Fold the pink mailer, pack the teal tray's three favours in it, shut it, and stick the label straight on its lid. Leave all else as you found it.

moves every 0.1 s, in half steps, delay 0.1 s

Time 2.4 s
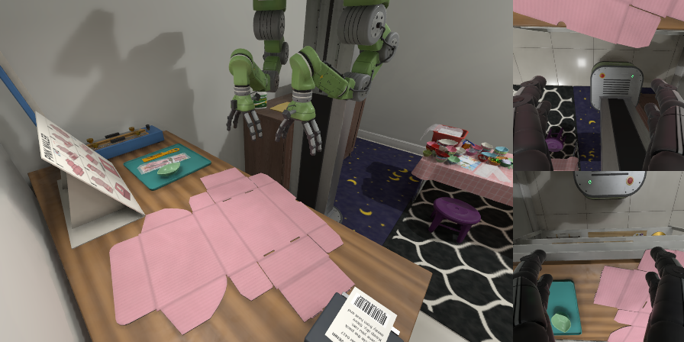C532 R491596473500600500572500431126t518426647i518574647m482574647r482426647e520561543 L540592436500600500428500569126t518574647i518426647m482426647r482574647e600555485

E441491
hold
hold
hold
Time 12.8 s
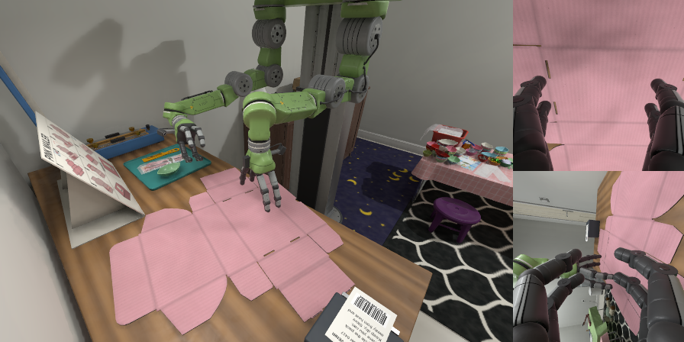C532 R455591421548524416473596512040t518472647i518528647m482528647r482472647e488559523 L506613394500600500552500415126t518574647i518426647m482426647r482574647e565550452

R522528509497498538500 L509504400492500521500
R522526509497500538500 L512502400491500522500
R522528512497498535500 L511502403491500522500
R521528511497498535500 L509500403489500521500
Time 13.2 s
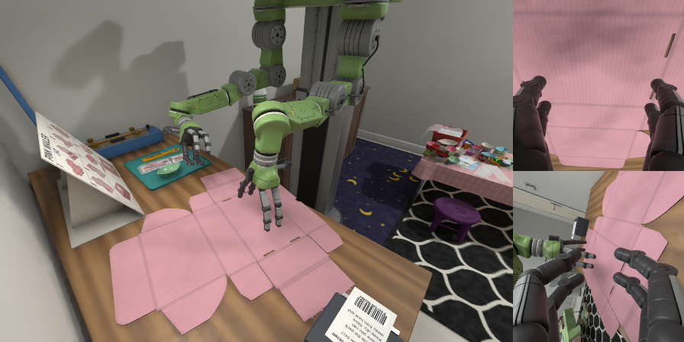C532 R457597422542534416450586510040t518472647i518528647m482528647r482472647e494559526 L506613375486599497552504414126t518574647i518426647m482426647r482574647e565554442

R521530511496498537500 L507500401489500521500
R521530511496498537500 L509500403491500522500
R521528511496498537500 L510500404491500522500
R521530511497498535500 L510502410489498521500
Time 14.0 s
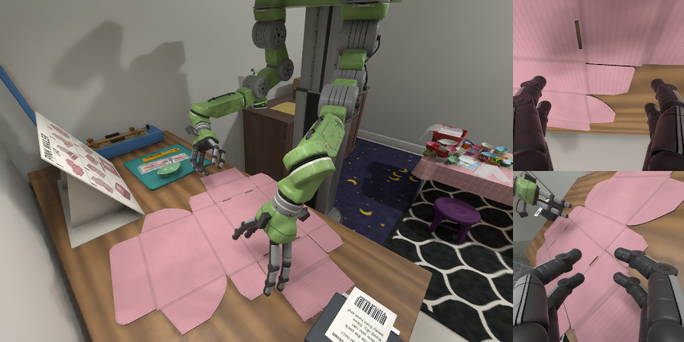C532 R464610424522548415412548505040t518472647i518528647m482528647r482472647e507566534 L504617335461591488549510413126t518574647i518426647m482426647r482574647e563548415

R475542488 L498526513
R470538484
R481524491
Lt506494503
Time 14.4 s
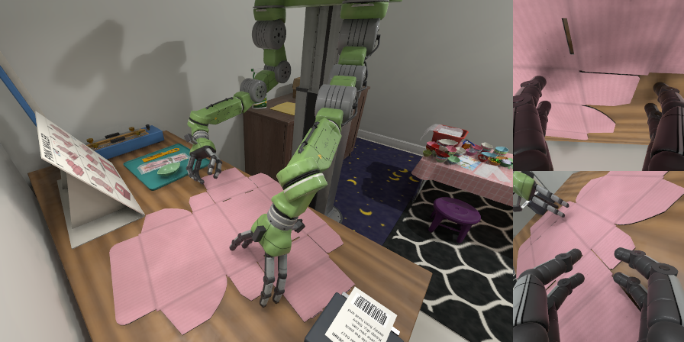C532 R458617422520548415410544504040t518472647i518528647m482528647r482472647e503568530 L503625337464593488549508413126t513580644i518426647m482426647r482574647e562550415

Lt506491504
Lt506491504
L503476500t506491504
Lt507490504
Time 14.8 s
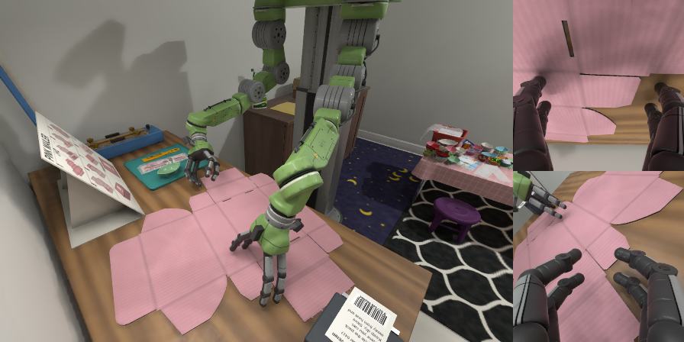C532 R457618421520548415410544504040t518472647i518528647m482528647r482472647e502569529 L503625336465593487550506413126t515578645i518426647m482426647r482574647e561550415

R504502499 Lt506490504
R506502495 Lt506489504
Lt506488504
Lt507488504
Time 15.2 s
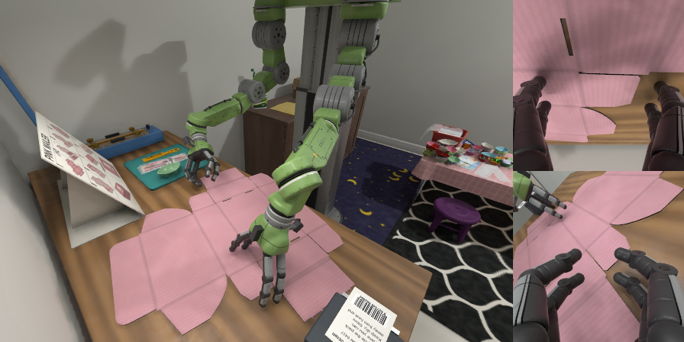C532 R457618420520548415410544504040t518472647i518528647m482528647r482472647e502569529 L502625336466593486549505413126t516578645i518426647m482426647r482574647e561550415

Lt507487504
Lt507487504
L499446490498498515500
L500452492499498514500t507486504
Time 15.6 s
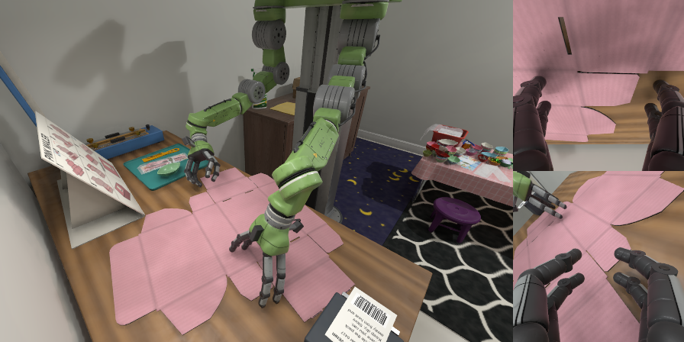C532 R458618420520549415410544504040t518472647i518528647m482528647r482472647e502569528 L502624335465593486549505413126t520574647i518426647m482426647r482574647e562550415

L500466497501498513500
L503470506t503494502
L501468504t502495502
L500464500t502495502
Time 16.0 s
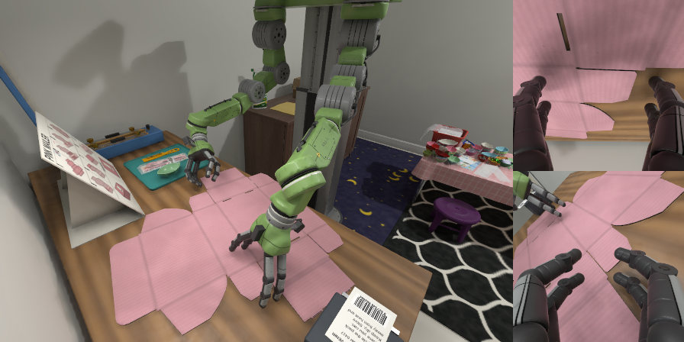C532 R458618420520549415410544504040t518472647i518528647m482528647r482472647e502569529 L502623335464592486549507413126t522571647i518426647m482426647r482574647e562549415

Lt500495502
hold
Lt501496502
R503504503 L501468499t500496501
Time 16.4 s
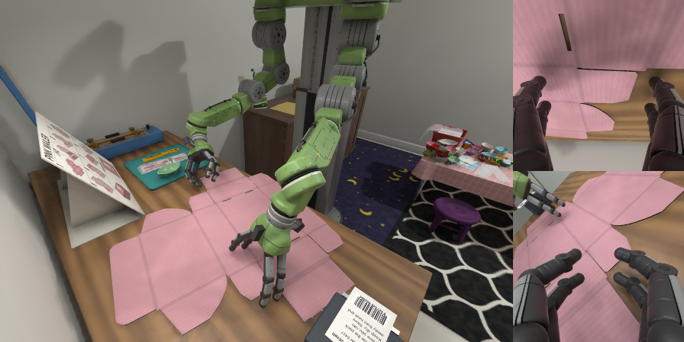C532 R458618420520549415410544504040t518472647i518528647m482528647r482472647e502569529 L502623335464592487550507413126t521571648i518426647m482426647r482574647e562549415

R503510503 L504472502499498511500t500497501
R504516502 L508478503501498513500t500497501e497484479
R507518502500498500500 L510482505501498513500t501497501e501492480
R508514503e474504475 L510488505501498513500e498494477
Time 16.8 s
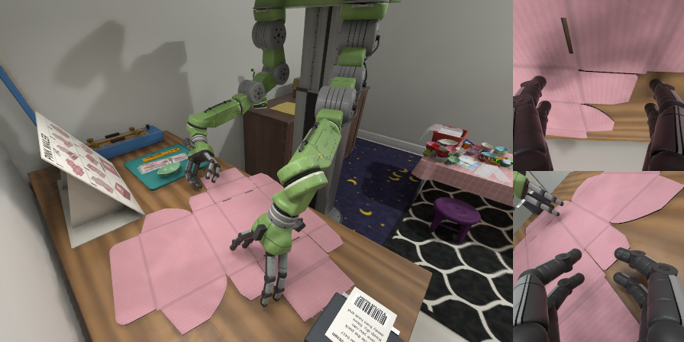C532 R458620420520548415410544504040t518472647i518528647m482528647r482472647e502569528 L503623336462592487550508414126t518572648i518426647m482426647r482574647e563551415

R510508505e477496478 L512488508502498511500
R512508508e481500479 L514490509t503499500
R514506509 L515490511t504499500
R515506511m500501500 L518492514t504500500
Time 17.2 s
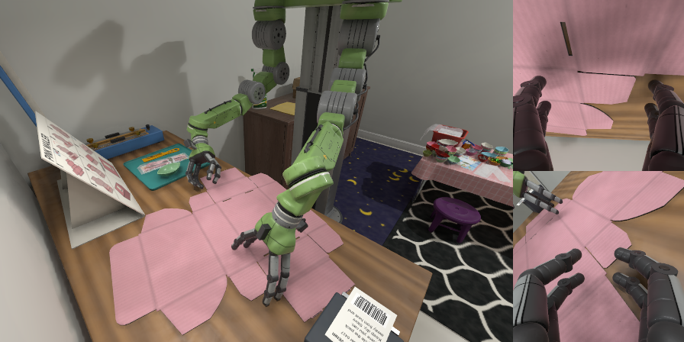C532 R459621421520548415410544503040t518472647i518528647m482527646r482472647e503570529 L505623336460591486550509414126t517572647i518426647m482426647r482574647e565554417

R516506515501496499500 L526492522503494506500t505500500
R518506519501492499500m500502500 L533494533503492506500
R517506522499492499500 L535496538503490506500
R517506525499492499500 L535500541503490503500
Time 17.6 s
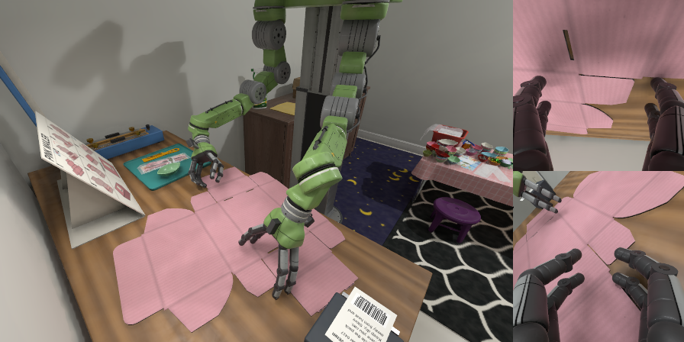C532 R461621423523549416410544500040t518472647i518528647m482527646r482472647e503570530 L509622339459590485553510416126t521573647i518426647m482426647r482574647e568559422

R516506526501492499500m500502501 L538504544504490502500t500501500
R514506525501492499500m500503501 L536504543503492500500
R514506525501490499500 L536504540501492501500t499501500
R514508525501490499500 L536506540501490501500
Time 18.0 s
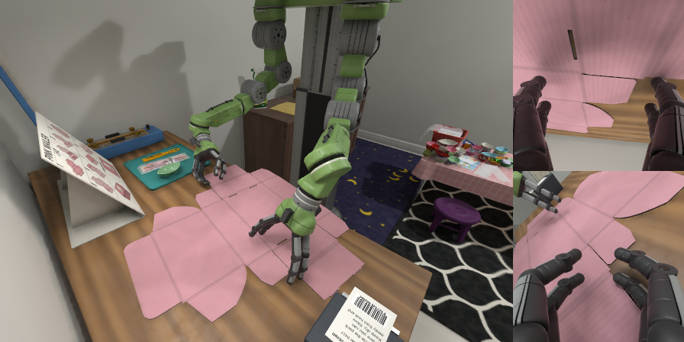C532 R464621427528548417410544495040t518472647i518528647m482527647r482472647e504570532 L517622347459590483559511420126t521574647i518426647m482426647r482574647e574565432

R514508525501492499500 L535506541503490500500t499500500
R516508526501492499500 L536506543503492500500t499500500
R516508526501490499500 L536506540503492500500
R516508523500490497500 L536506540501492499500
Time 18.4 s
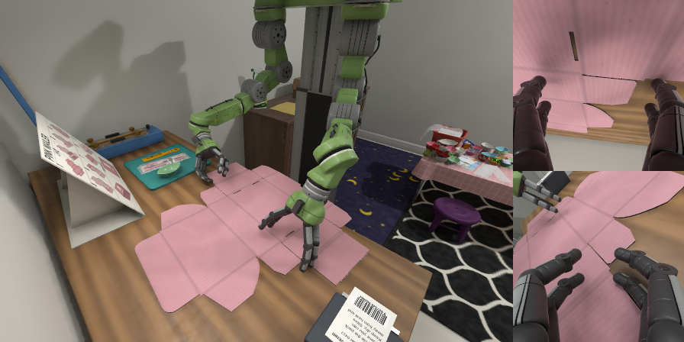C532 R466621431533549419411544489040t518472647i518528647m482527647r482472647e505569533 L524622354460589480564512424126t518574647i518426647m482426647r482574647e579569441

R516506523500492497500 L536506540501490499500
R516508523501492499500 L536506540501490501500
R517508525501490499500 L538506541501492501500
R516508523501492499500 L534506537503492500500
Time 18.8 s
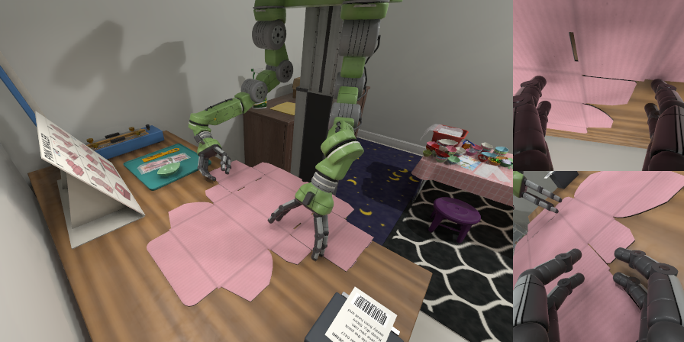C532 R468621434539548421412544483040t518472647i518528647m482528647r482472647e505569534 L531622361461589477569511428126t518574647i518426647m482426647r482574647e583572450

L519506523
R505508509501498499500m500503501 Lt501499499
hold
hold
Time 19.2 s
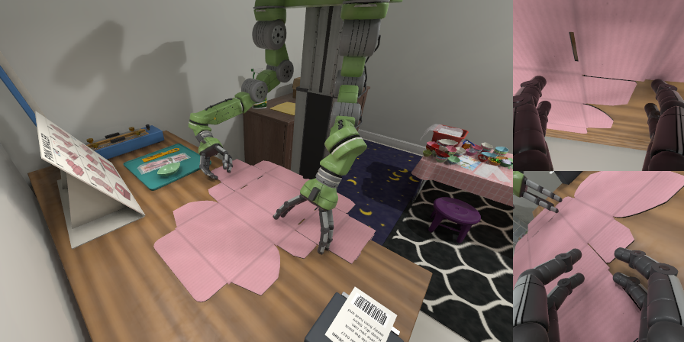C532 R470621436541548423412544481040t518472647i518528647m482527647r482472647e505569534 L535623365462590477571512430126t518574646i518426647m482426647r482574647e585574455

R504478504 L501478507
R504450502 L497454514501500499500t501499501
R500438497500502494500m500501500 L487460545506500492500
R496446496502504487500m500498499 L479484581512502484500t500500501
